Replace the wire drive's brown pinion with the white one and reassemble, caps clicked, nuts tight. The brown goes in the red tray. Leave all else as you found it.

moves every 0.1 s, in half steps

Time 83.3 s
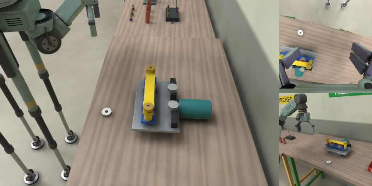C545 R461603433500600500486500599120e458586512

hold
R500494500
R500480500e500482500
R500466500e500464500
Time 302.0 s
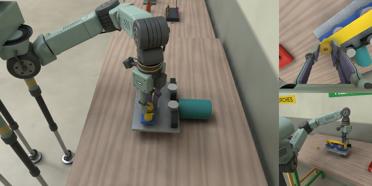C545 R506633367500600500562500579030e475600447

R501500503501462498500
R502500501500430500500
R501500498500404500500
R500500500500392500500
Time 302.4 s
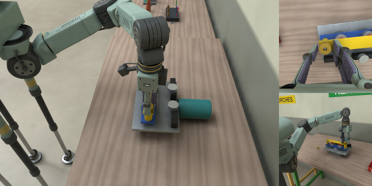C545 R507633368500600500509500600039e473597448

R500498500500388500500
R500500500498390499500
R500500500500388500500
R500500500500388500500e493484501
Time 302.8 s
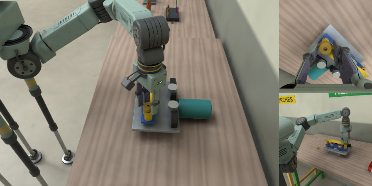C545 R507633368500600500432499573039e470591448

R500500500500388500500
R500500500500388500500e497496501
R500498500500392500500e500504500
R500500500500390500500e504510502
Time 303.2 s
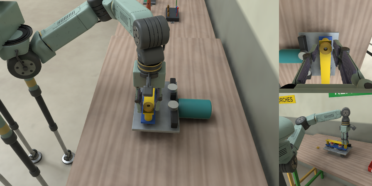C545 R507633368500600500400500499039e470590448

R500500500501390498500e502502501
R498500499500388500500e497494501
R500500500500390500500e498498499
R502500501500390500500e500500500
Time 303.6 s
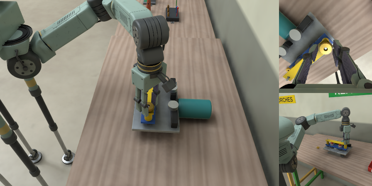C545 R507633368500600500434500425039e470590448

R500500500500388500500e502504501
R500500500500390500500e500500500
R500500500500390500500e503504499
R500500500500390500500
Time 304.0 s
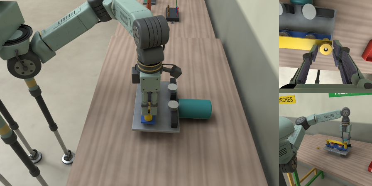C545 R507633368500600500512500401039e470590448

R500500500500392500500e500500500
R500500500500388500500e500500500
R500502500500392500500e504508500
R500500500500404500500
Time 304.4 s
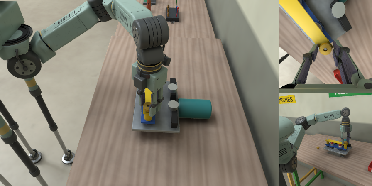C545 R507633368500600500581500441039e470590448

R500500500500420500483e496492498
R500498500500458500500
R500500500500494500500
R500500500500518500500
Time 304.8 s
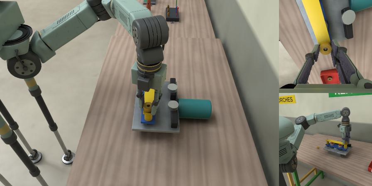C545 R506633368500600500592500461030e469589448

R500500500500538500500
R500500500500568500500
R500500500500596500500
R500500500500608500490
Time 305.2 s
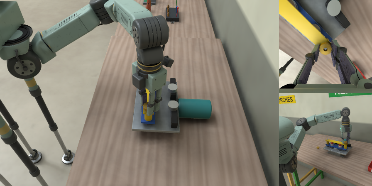C545 R507633368500600500557500418030e471593448

R500500500500610500500
R500500500500612500500
R500500500500610500500
R500500500500612500500e503506499
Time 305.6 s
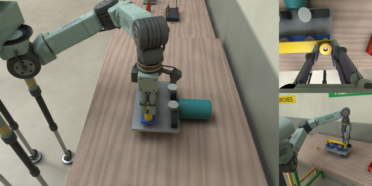C545 R507633367500600500477500403030e474599448

R500500500500610500500
R500500500500610500500e500500500
R499500502500612500500e497494501
R499500502500612500500
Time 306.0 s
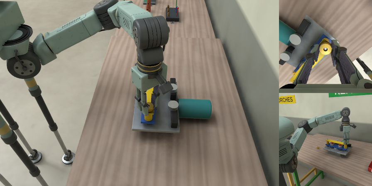C545 R507633367500600500412500452030e474598448

R499500502500610500500e500500500
R499500502500612500500
R499500502500608500500e503504499
R499500502500610500500e497492501
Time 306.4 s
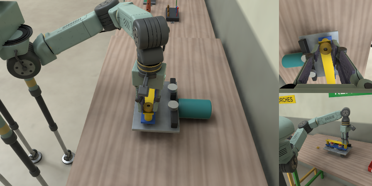C545 R506633367500600500406500533030e474599447

R501500503500610500500
R501500503500610500500e500500500
R502500501500610500500e497494501
R502500501500612500500
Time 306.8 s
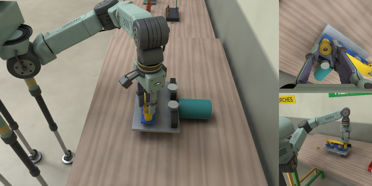C545 R506633367500600500461500592030e474599447

R502500501500610500500e497496501
R502500501500612500500
R502500501500606500500e502508501
R502500501500592500500e497492503
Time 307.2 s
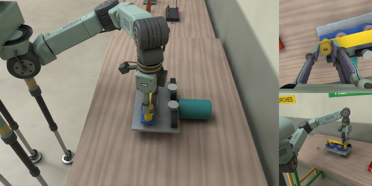C545 R506633367500600500540500592030e474600447

R502500501500572500500
R502500501500542500500
R502500501500514500500
hold
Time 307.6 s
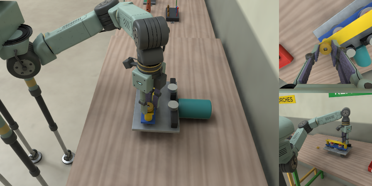C545 R506633367500600500563500578030e474599447

hold
R502500501498482499510
R502500501498462499500
R500500500500432500500e490478504
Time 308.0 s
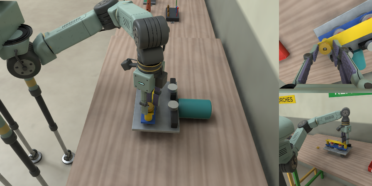C545 R507633368500600500546500589040e474598448

R500500500500408500500
R500500500500398500500
R500500500500394500500
R500500500500394500500
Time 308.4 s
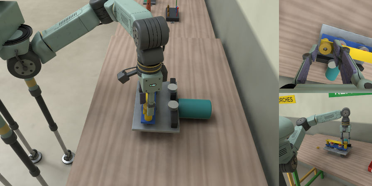C545 R507633368500600500472500596040e471592448

R500500500500394500500e494488500
R500500500500394500500
R500500500500396500500e500500500
R500498500500394500500e502504501
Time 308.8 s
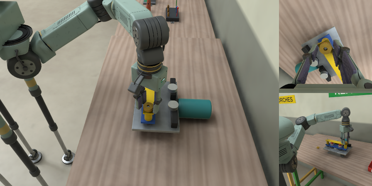C545 R506633368500600500412500547040e470590448

R500502500500394500500e499498502
R500500500500394500500e500500500
R500500500500396500500
R500500500500394500500e502504501
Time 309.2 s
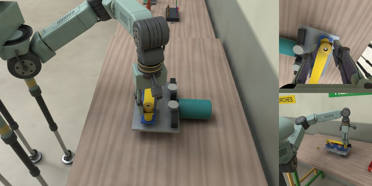C545 R507633368500600500405500469040e470589448

R500498500500394500500
R500502500500394500500e500500500
R500500500501396498500e502504501
R500500500500396500500e504508500
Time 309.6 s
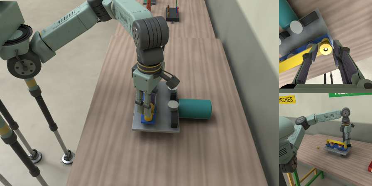C545 R507633368500600500455500410040e470590448

R500500500500394500500e500500500
R500500500500396500500e498496499
R500500500500394500500e500502500
R500500500500392500500
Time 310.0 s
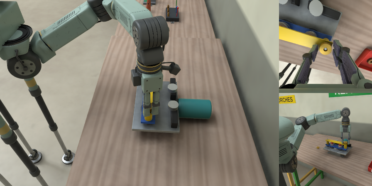C545 R507634368500600500532500405040e470590448

R500500500500398500500e503504499
R500498500500416500500
R500502500500440500483e500500500
R500500500500470500500
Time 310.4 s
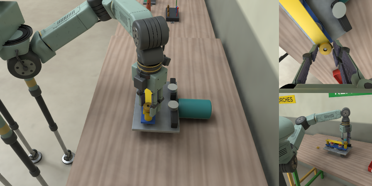C545 R507633368500600500577500437037e470589448

R500500500500498500500
R500500500500520500500
R500500500500538500500
R500500500500566500500
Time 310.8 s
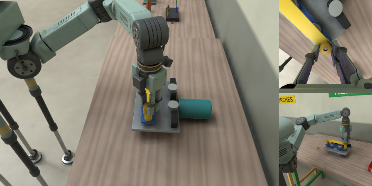C545 R507633368500600500563500422030e470591448

R500500500500592500500
R500500500500602500490
R500500500500602500500
R500500500500602500500
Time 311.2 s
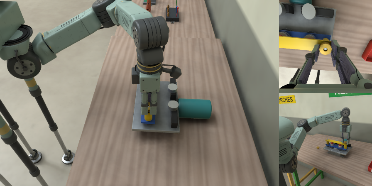C545 R507633367500600500492500400030e473596448

R500500500500604500500
R499500502500606500500e503504499
R499500502500606500500
R499500502500606500500e503506499
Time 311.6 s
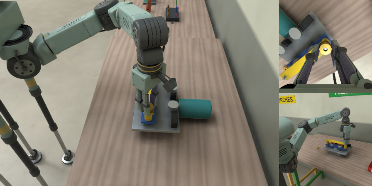C545 R507633367500600500424500436030e474599448

R500500500500606500500e498494499
R499500502500604500500
R499500502500606500500e500498500
R501500503500604500500e498494499
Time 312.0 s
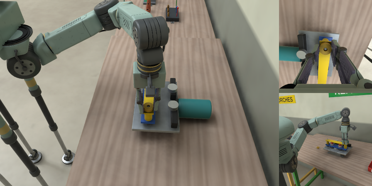C545 R506633367500600500400500509030e474599448

R501500503500604500500
R501500503500606500500e498494499
R502500501500604500500
R502500501501604498500
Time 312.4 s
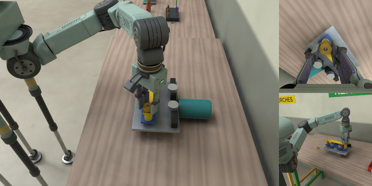C545 R507633367500600499435500576030e474599448

R500500500501608498500e498494499
R499500502500608500500
R501500503500606500500e503504499
R499500502502608501500e498492499
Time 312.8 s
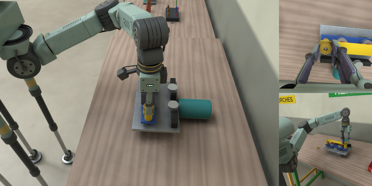C545 R506633367500600500509500600030e474600448

R501500503501604498500
R500500500500586500500
R501500503500562500500
R502500501500536500500
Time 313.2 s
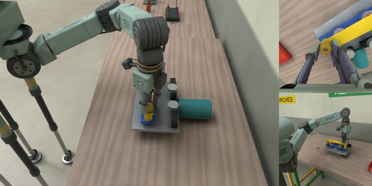C545 R506633368500600500560501580030e475601447

hold
hold
R502500501501518498500
R502500501501536498500
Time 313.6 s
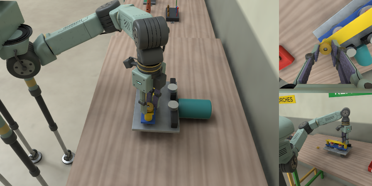C545 R506633368500600500568500574030e475601447

R502500501500552500500e500502500
R502500501500558500500e492484503
R501500503500540500500
hold
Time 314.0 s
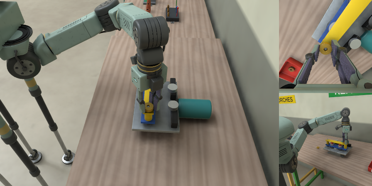C545 R506633367499600500587501549030e474600447

R502500501501504498500
hold
R502500501501502498514
hold
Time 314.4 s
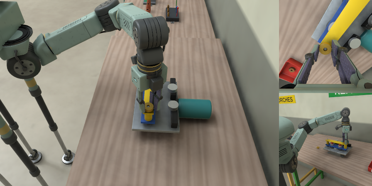C545 R507633368500600500588500548034e474600447

R500498500
R500490500500500500500
R499480502500498500500
R502466512500488500500
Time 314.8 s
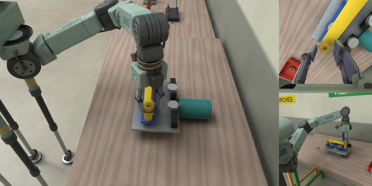C545 R507630368500600500587500549044e474599447

R502456527500474500500
R503456555500452500500e474466537
R506464580500434500500e463466558
R510476597500426500500
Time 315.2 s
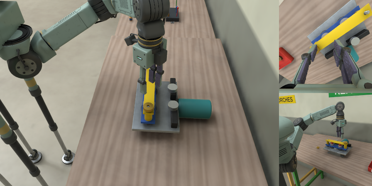C545 R508622382500600500561500579044e469592455

R510486606500424500500
R510496608500426500500
R509506610499424502500
R509516610501422503500
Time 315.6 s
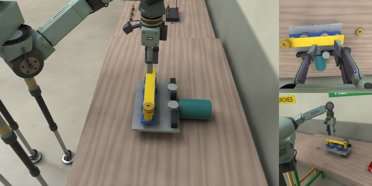C545 R510622406500600499507501600044e458590471

R508522605502424501500
R507530603500426500500e444496557
R508538601500426500500
R507546598502426501500
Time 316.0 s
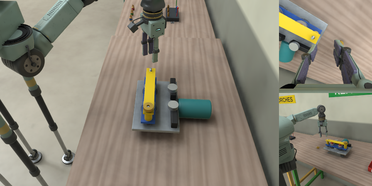C545 R511629428500600500452500588044e446590484

R507556592502424501500
R508566581500426500500
R506574570500426500500
R504578554500424500500
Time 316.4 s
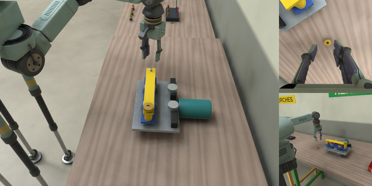C545 R513644445500600500412500547044e437594492

R503572536501428498500
R501562518503442499500
R501550509502458501500
R501538503500476500500
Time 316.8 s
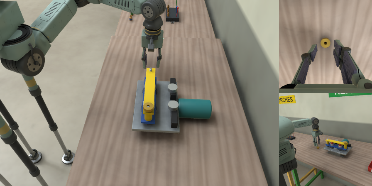C545 R513657449500600500400500509044e435597495

R500524500
R500510500
R500502500
R500500500500500500500
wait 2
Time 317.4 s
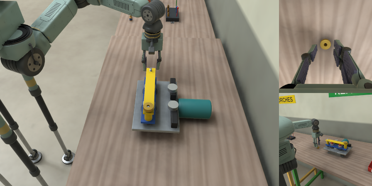C545 R513659449500600500400500508044e435598495

R501510498
R499520497
R499526497
R500526500
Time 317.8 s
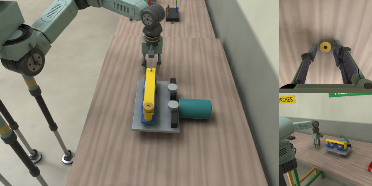C545 R513664449500600500400500508044e436600496

R500518500
R500508500500500500485
R500504500
hold
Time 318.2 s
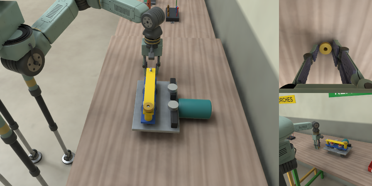C545 R513666449500600500400500508033e436601496

R500502500
hold
hold
R500492500500478500500
R500480500500452500500
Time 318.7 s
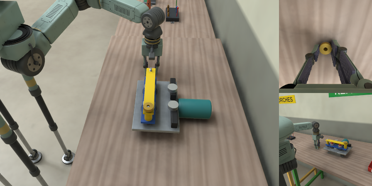C545 R513665449500600500400500502030e436601496

R500462500500426500500e497488497
R500448500500404500500e498498499
R500438500500394500500e497490497
R500434500500396500500e498484495
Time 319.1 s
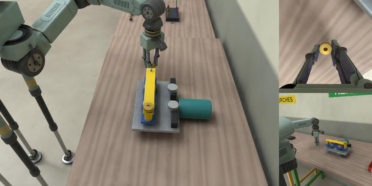C545 R513655449500600500420500440030e435598495

R501438498500392500500e499478491
R500450494500392500500e500476489
R499454482500392500500e507482488
R497454466500394500500e511478483
